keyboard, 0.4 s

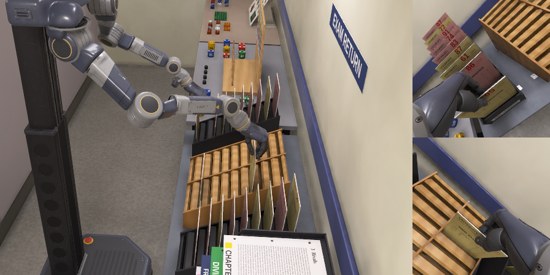R 206 1009 1527, 0 100 3, 99 -1 11, 0, tips 15 39 125, 20 52 126, 3 50 126, -12 48 122, -27 49 110. L -7 1115 2015, 0 100 0, -99 0 16, 0, tips 15 -39 126, 21 -54 126, 4 -53 126, -12 -52 122, -27 -53 110. Base. Camera 2014, 2 53 85, 100 -3 0

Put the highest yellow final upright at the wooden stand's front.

R> f4 w1 k1 L> thumb 1 -10 -4 index -1 4 -2 middle 0 0 -1 ring 0 2 0
